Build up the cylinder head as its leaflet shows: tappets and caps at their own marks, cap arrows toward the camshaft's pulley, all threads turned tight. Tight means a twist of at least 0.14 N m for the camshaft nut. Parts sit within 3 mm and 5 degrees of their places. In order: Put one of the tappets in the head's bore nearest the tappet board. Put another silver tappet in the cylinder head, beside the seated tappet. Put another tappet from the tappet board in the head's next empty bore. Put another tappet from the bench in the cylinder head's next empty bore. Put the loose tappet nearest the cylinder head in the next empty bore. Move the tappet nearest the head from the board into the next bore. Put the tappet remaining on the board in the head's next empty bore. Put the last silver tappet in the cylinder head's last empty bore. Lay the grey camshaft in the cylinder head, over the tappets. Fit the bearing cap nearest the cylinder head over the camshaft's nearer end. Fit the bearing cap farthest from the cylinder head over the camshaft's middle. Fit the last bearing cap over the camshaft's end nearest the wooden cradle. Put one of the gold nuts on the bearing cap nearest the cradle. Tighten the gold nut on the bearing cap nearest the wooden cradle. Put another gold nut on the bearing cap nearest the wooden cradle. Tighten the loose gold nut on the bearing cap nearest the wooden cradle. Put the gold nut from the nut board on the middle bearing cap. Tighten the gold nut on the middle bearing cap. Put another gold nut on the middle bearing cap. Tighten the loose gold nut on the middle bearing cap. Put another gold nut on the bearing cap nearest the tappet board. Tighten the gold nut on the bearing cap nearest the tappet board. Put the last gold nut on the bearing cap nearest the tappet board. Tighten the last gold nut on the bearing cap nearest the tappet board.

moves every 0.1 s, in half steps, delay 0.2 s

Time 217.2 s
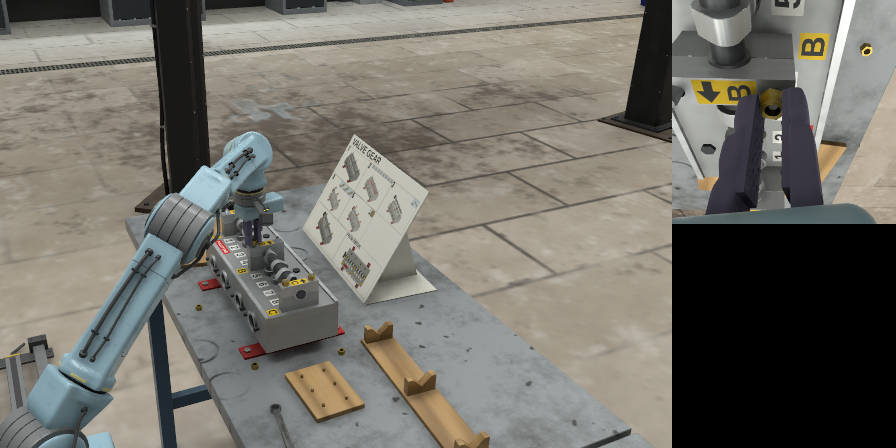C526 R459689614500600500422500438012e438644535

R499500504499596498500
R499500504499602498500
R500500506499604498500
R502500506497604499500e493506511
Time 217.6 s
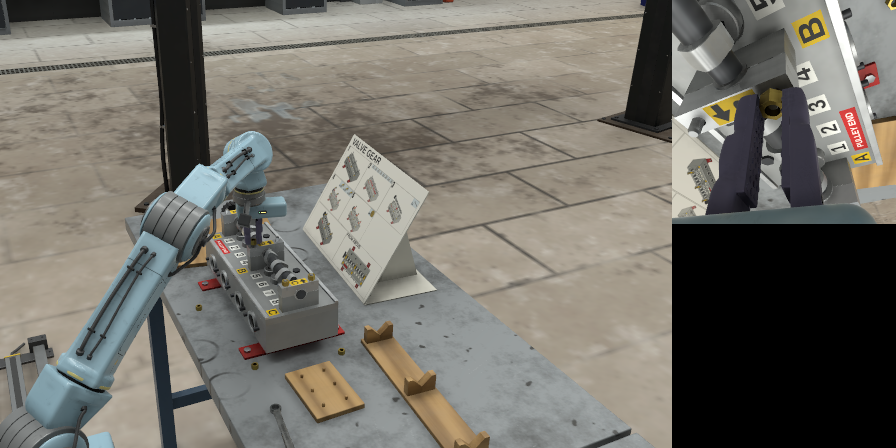C526 R459689615500600500401500488012e436643537

R502500506500604500500
R503500503500602500500
R503500503499602498500
R505500503499604498500
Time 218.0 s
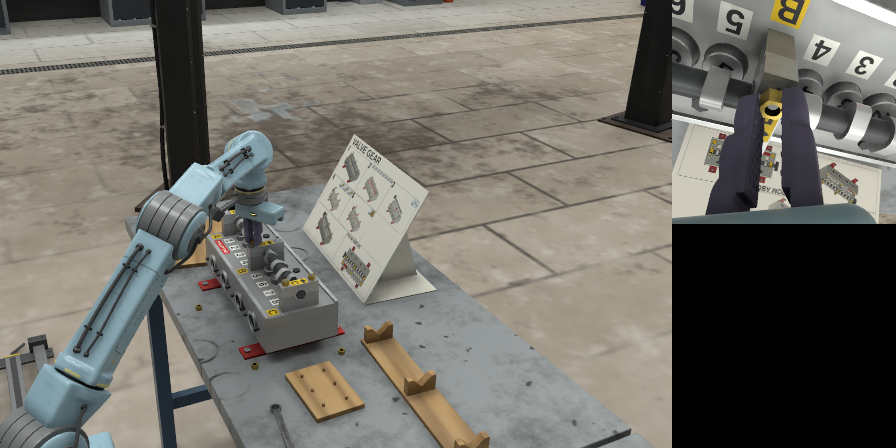C526 R459689616500600500422500562012e434643539

R504500501500604500500
R504500501500604500500
R504500501498604501500
R504500499500606500500
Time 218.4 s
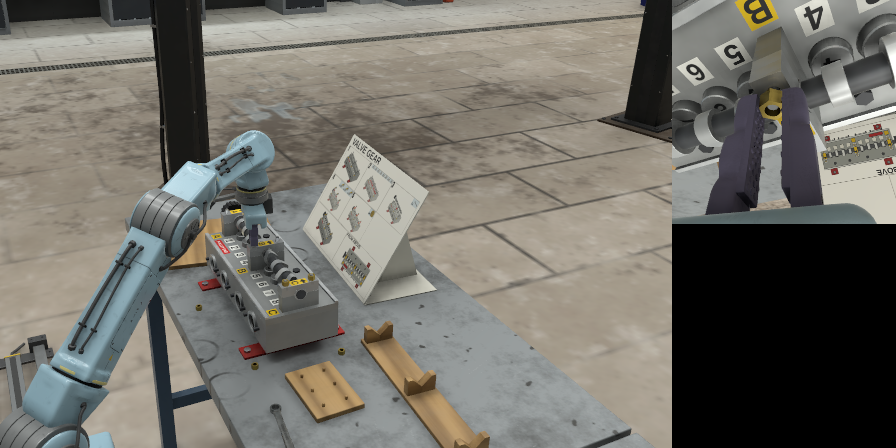C526 R460689616500600500488500599012e431643540

R504500499499606498500e492500502
R503500497499604498500
R503500497500604500500
R503500495500604500500
